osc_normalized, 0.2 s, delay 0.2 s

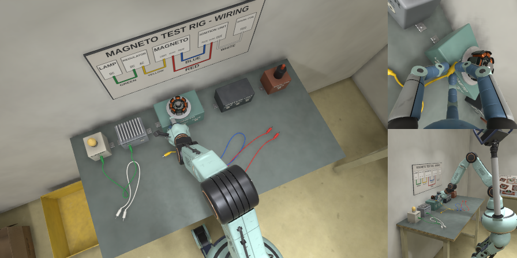R 560 46 933, 71 0 -71, 35 -87 35, 16, tips 0 -16 146, 12 7 145, -15 9 147. Base. Camera 179 115 2003, 29 -13 -95, -38 -93 1

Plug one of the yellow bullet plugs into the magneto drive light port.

[0.001, -0.001, -0.003, -0.002, -0.077, -0.001, 0.77, 0.000, 0.000, 0.000, 0.007, 0.003, 0.005, 0.000, 0.000, 0.000, 0.000, 0.000, 0.000]
